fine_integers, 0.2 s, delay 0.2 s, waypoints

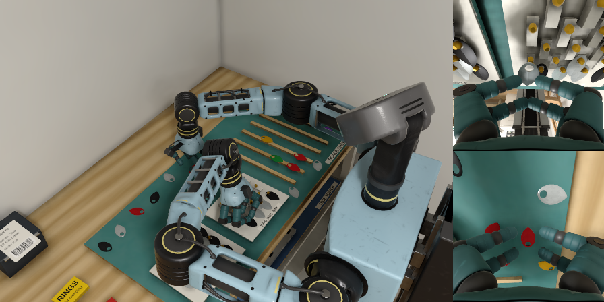R 603 -135 31, 0 4 -100, 99 -16 0, 27, tips 19 -22 109, 19 22 109, -19 22 109, -19 -22 109. L 354 -22 53, -34 3 -94, -9 -100 0, 16, tips 19 16 109, 19 -16 109, -19 -7 108, -19 6 108. Base. Camera 6 647 1023, 37 -62 -69, -87 -50 -2
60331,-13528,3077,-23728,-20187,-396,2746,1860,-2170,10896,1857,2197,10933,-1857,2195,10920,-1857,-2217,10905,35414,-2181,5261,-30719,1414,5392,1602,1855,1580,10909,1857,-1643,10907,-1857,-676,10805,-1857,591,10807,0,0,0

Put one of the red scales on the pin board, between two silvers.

60337,-13465,3075,-23701,-20230,-380,2703,1859,-2146,10881,1857,2157,10918,-1857,2202,10910,-1857,-2148,10905,35124,-2554,4365,-30677,1573,5394,132,1852,1378,10751,1857,-1342,10707,-1857,-576,10705,-1857,414,10685,-20,24,0
